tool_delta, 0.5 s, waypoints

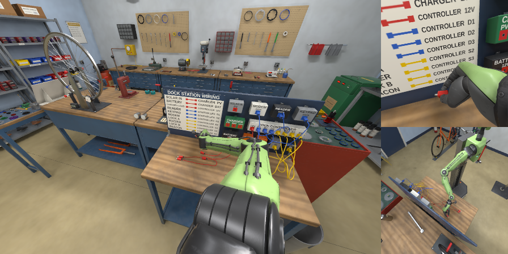R 53 596 720, -45 70 55, 67 -14 73, 0, tips 11 37 123, 17 59 125, 7 45 63, -10 43 56. Base. Head -60 36. Camera 702, 0 58 81, 100 0 0

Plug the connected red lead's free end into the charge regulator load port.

R519533432446500548500t506526489i504473488m500500500r500500500 B500500500
